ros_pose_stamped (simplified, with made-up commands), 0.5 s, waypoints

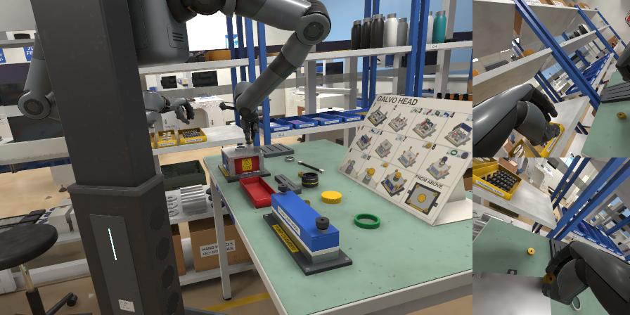R 459 -197 108, -1 0 -100, 100 6 -1, 18, tips 16 29 123, 25 64 124, 6 63 124, -13 42 57. L 436 56 208, 56 -12 -82, -81 14 -57, 12, tips 16 -32 123, 25 -61 124, 6 -61 125, -13 -40 67. Base. Camera -687 -522 377, 91 31 -28, 30 -95 -8
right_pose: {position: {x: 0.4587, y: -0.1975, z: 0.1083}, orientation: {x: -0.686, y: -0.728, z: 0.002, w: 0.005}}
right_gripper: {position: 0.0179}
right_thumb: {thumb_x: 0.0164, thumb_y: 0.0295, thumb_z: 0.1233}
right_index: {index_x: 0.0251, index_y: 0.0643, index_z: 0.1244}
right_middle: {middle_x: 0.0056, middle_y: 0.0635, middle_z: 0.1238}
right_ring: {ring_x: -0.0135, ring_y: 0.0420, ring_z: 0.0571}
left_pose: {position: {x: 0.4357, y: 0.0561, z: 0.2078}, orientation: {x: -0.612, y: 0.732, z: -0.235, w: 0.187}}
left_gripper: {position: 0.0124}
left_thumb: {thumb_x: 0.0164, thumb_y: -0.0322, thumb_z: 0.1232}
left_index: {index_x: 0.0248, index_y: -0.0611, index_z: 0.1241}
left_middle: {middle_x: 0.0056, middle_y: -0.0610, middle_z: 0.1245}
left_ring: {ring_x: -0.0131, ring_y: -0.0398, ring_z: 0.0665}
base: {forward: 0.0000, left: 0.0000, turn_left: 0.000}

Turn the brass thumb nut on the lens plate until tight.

right_pose: {position: {x: 0.4609, y: -0.1975, z: 0.1086}, orientation: {x: -0.933, y: -0.361, z: 0.000, w: 0.003}}
right_gripper: {position: 0.0031}
right_thumb: {thumb_x: 0.0186, thumb_y: 0.0390, thumb_z: 0.1208}
right_index: {index_x: 0.0251, index_y: 0.0606, index_z: 0.1233}
right_middle: {middle_x: 0.0056, middle_y: 0.0603, middle_z: 0.1227}
right_ring: {ring_x: -0.0134, ring_y: 0.0426, ring_z: 0.0563}
left_pose: {position: {x: 0.4362, y: 0.0563, z: 0.2073}, orientation: {x: -0.612, y: 0.732, z: -0.235, w: 0.187}}
left_thumb: {thumb_x: 0.0164, thumb_y: -0.0323, thumb_z: 0.1232}
left_index: {index_x: 0.0246, index_y: -0.0612, index_z: 0.1241}
left_middle: {middle_x: 0.0056, middle_y: -0.0611, middle_z: 0.1245}
left_ring: {ring_x: -0.0132, ring_y: -0.0398, ring_z: 0.0666}
